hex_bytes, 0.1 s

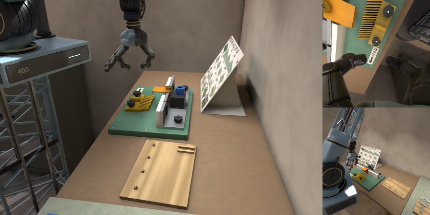R -117 342 1109, 0 100 1, -99 0 -16, 41, tips 0 -34 157, 30 124 157, 0 31 160, -30 125 157. Base. Camera 518, 0 44 90, 100 1 0

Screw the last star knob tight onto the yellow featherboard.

done
